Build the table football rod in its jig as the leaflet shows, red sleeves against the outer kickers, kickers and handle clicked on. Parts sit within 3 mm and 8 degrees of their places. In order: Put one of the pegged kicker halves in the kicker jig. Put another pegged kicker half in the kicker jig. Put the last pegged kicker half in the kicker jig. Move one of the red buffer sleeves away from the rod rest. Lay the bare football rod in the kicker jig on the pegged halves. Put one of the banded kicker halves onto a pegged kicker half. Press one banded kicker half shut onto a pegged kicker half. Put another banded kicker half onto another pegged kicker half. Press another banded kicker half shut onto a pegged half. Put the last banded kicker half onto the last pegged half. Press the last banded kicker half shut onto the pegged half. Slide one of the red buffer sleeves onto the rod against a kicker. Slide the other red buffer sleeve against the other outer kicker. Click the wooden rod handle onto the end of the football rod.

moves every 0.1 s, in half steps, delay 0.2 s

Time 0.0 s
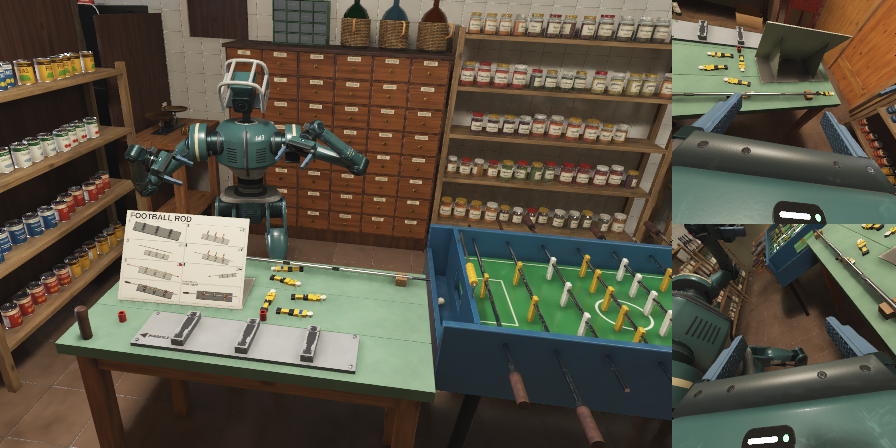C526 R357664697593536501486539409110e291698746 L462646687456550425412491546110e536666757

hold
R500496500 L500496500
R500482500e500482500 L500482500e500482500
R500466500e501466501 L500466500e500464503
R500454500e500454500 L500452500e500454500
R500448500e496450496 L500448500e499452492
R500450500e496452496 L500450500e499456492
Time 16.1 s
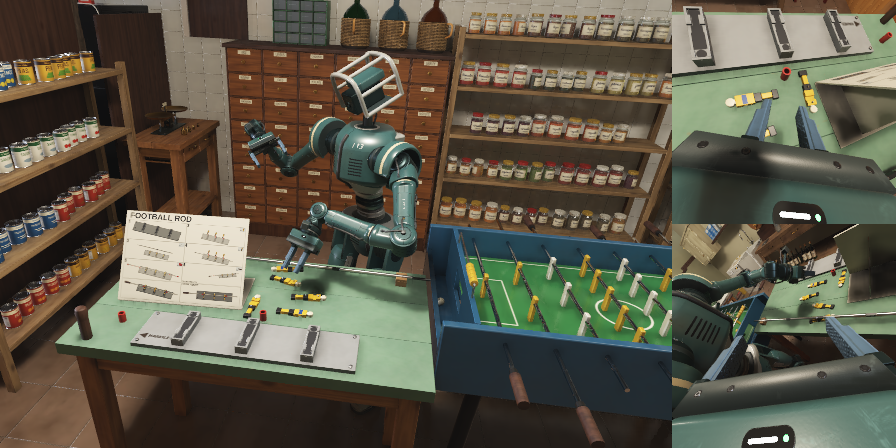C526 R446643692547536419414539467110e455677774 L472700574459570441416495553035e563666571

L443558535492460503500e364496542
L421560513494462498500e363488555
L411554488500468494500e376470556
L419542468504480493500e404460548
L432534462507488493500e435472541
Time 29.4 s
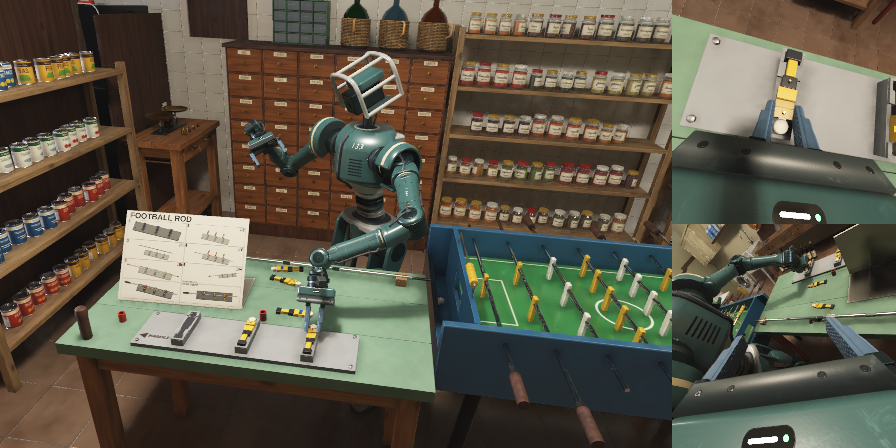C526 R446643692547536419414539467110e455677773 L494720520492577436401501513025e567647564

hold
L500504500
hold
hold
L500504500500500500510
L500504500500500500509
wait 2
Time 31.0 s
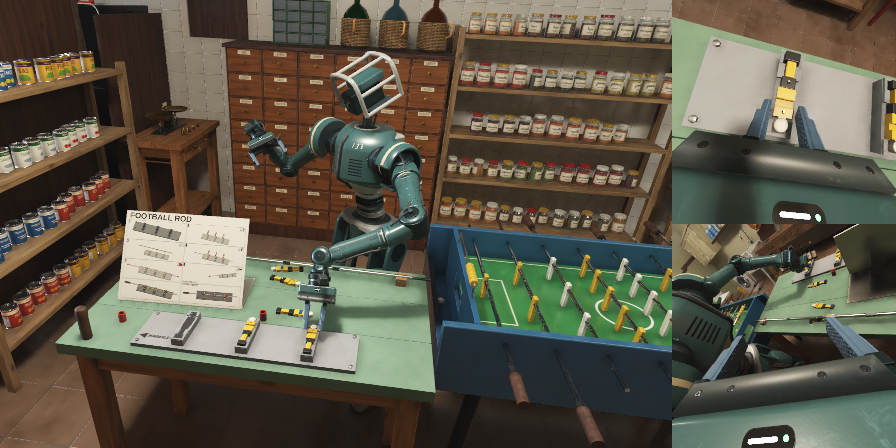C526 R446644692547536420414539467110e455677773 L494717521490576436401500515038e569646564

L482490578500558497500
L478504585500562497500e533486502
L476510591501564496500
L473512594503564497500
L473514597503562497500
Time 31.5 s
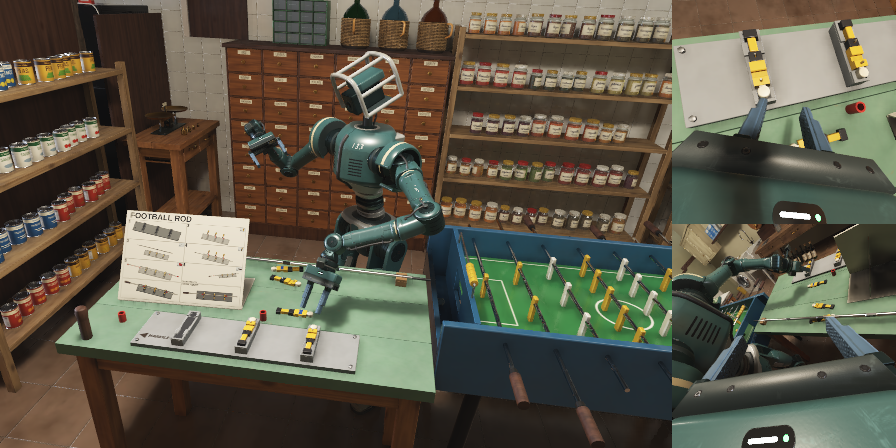C526 R446643692547536420414539467110e455677773 L491713539464577447419503559046e580642564

L474516599501562496500
L472514601501564496500e489498498
L471510600504562496500e478490494
L471508602504562496500e466490494
L472506604502564494500e458488493
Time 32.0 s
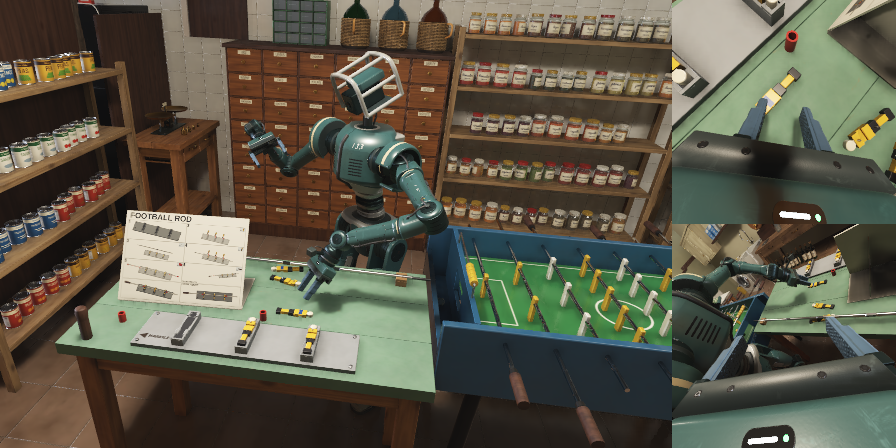C526 R446643692547536420414539467110e455677773 L483716565444579476466505594046e581641564

L477504602502562494500e450484493
L479504591504556493500e443484495
L483508573502546494500e446488498
L488514550503532497500
L493518529501518499500
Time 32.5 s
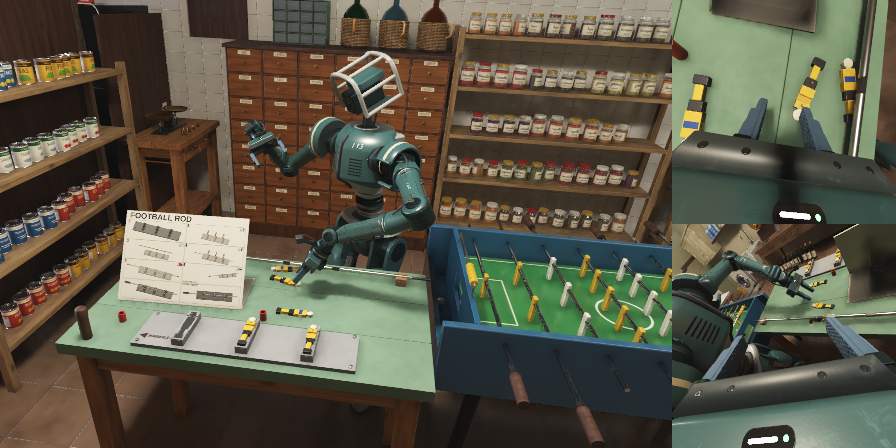C526 R446644692547536419414539467110e455677773 L476718592445583511522502598046e569638562

L498512511
hold
hold
L497506500501500499500
L496516499
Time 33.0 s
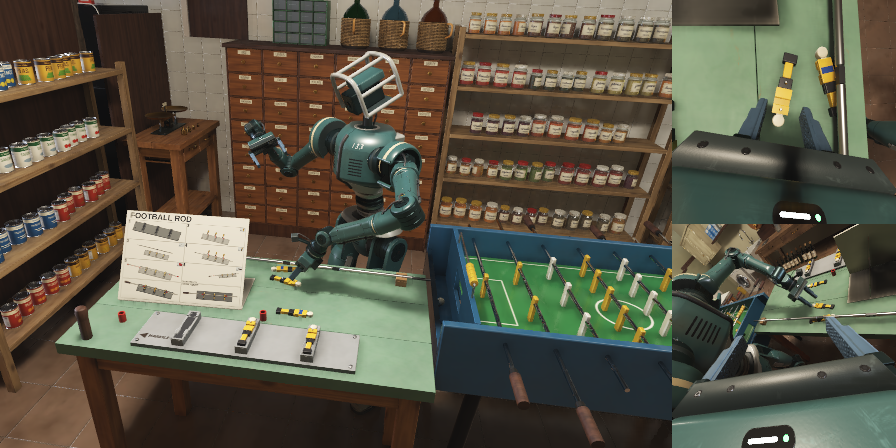C526 R446643692547536419414539467110e455677773 L474721600449584520537501593046e562638562

L493528499
L493532499
L496528499
L497520500
hold
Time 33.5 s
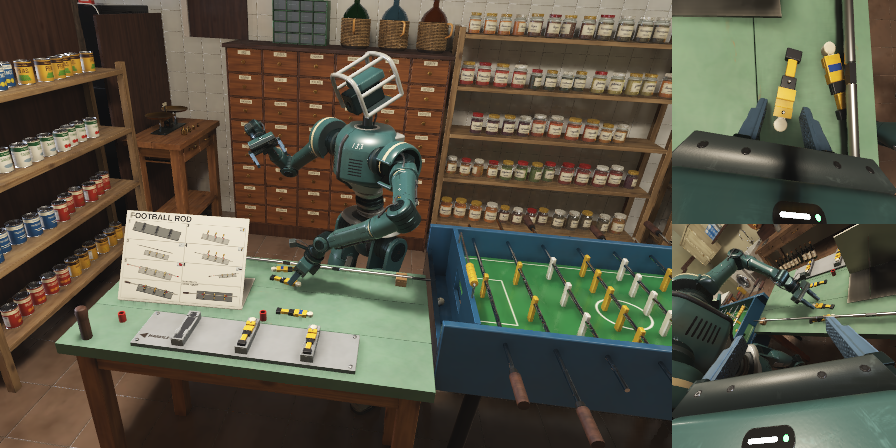C526 R446644692547536419414539467110e455677773 L473727600450584521538500593046e559641563

hold
L500500500
L500500500500500500460
L500500500500500500460
L500500500500500500460
L500500500500500500466
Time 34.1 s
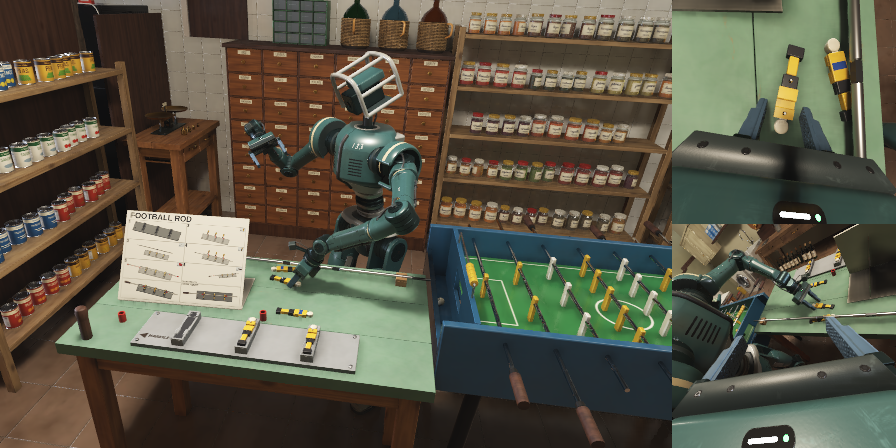C526 R446644692547536420414539467110e455677773 L473729600450584521538500593043e559642563

hold
hold
hold
hold
L507490493501494501500
L516480479501484501500
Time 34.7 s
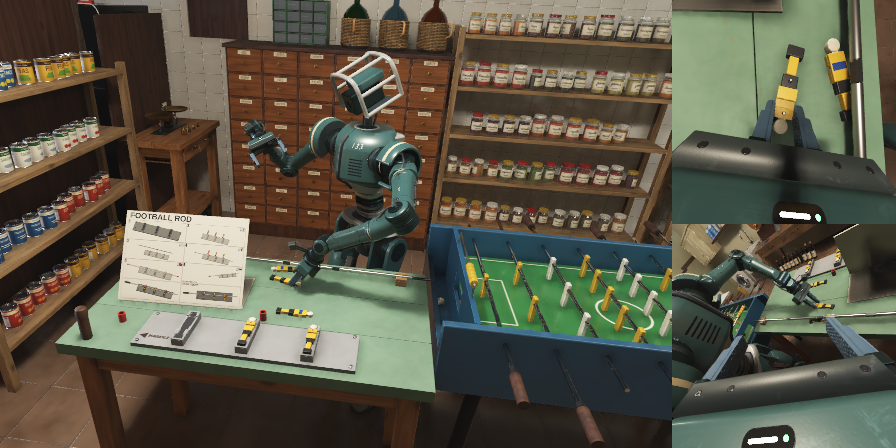C526 R446644692547536419414539467110e455677773 L473729600450584521538500593025e559642563

L530472454501470501500
L541470429503454500500
L547468405503442500500e581486502
L545468388500434500500
L542466380499432499500
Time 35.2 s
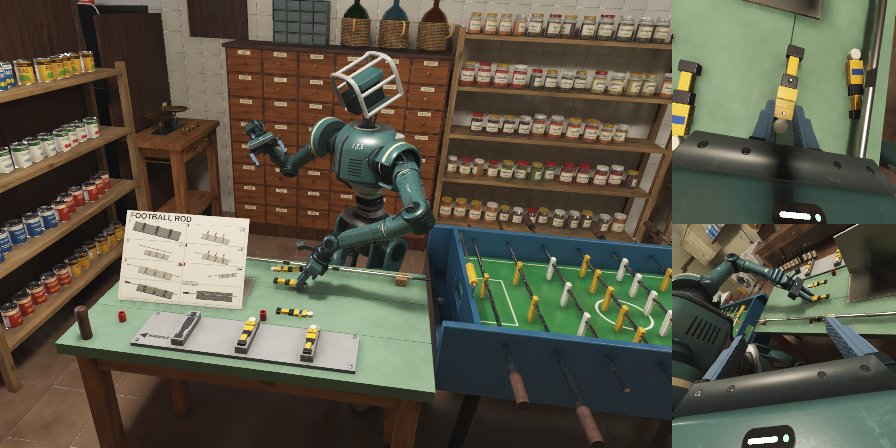C526 R446643692547536419414539467110e455677773 L480723588445583508511498599025e571641563

L542468377498432496500
L540468376497432495500
L542470377497432495500e517484502
L546470378497432495500e510486501
L552472383498434496500e507490501
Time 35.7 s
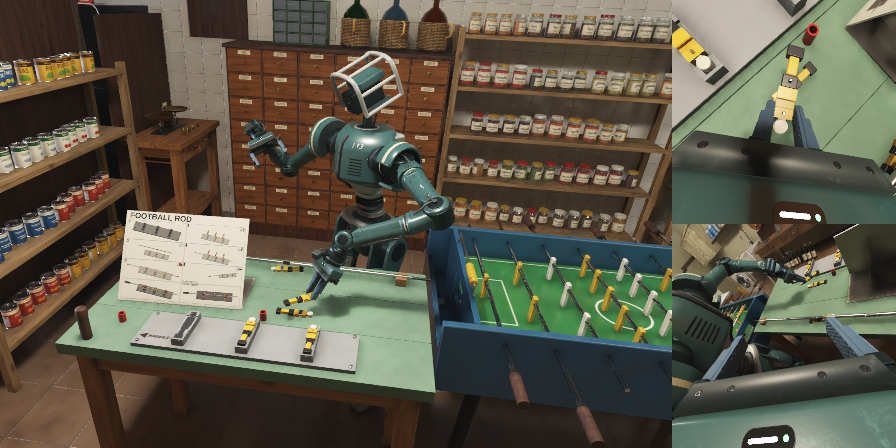C526 R446644692547536419414539467110e456677773 L492713555454584472449500586025e586638564

L567478388497432497500e511490502
L577482397497432500500
L583488416499440501500
L582496434500448503500
L561498458500464503500
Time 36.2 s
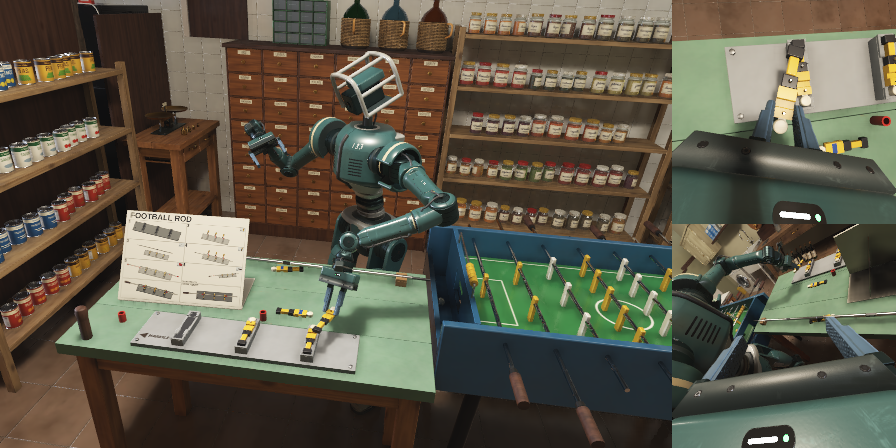C526 R446644692547536419414539467110e455677773 L510707525481584450408502539025e589635565

L538498475500476503500
L518500489
hold
L500500500
L500500500500500500500
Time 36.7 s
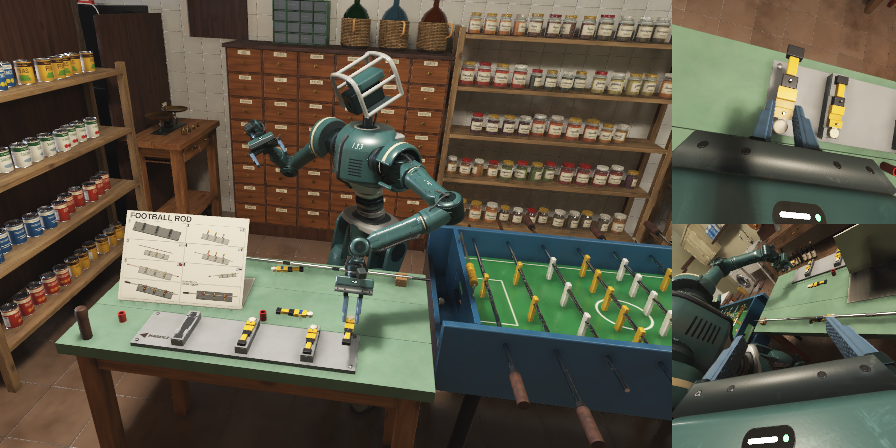C526 R446644692547536419414539467110e455677773 L522707516492584446401500515025e594634567

hold
B502498500
B505495500
B509491500
B513487501
B517484501
B520480501
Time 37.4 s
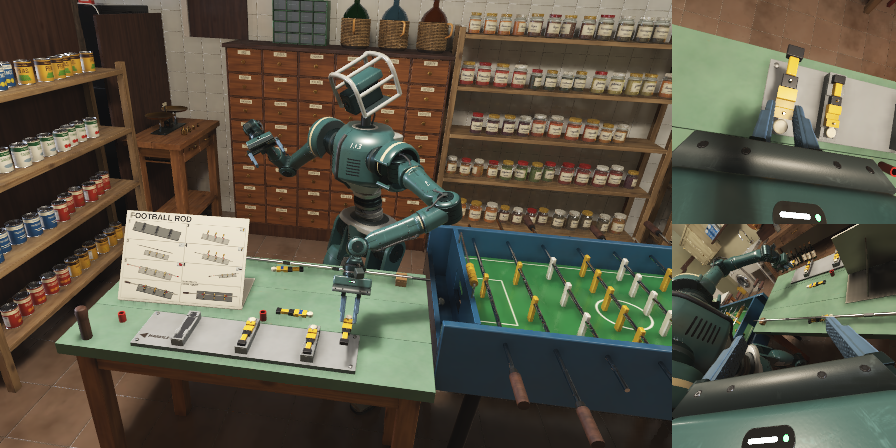C526 R443643692547537419414539467110e453677774 L519707517492584447401500515025e591634567

L497500500 B523477501
B525474501
B528472501
B531469501
B533467501
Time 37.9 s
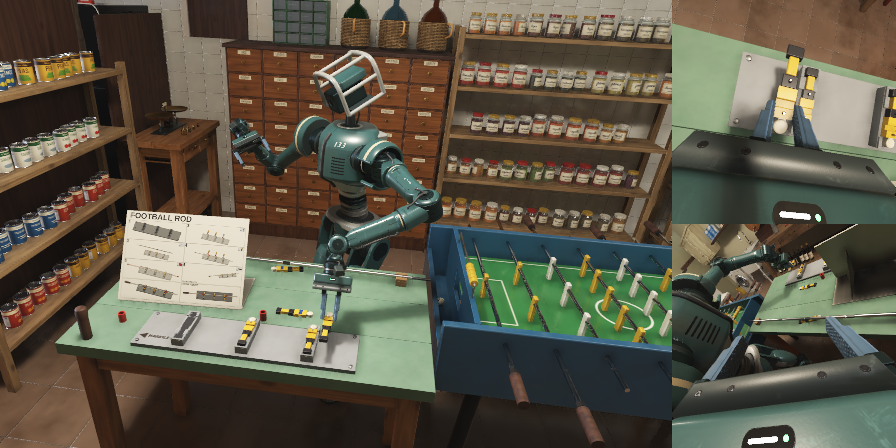C526 R427643694547536420414539467110e437677776 L504707519492584446401500515025e576634570

B535466501
B537464501
B537463501
B538462502
B539461502
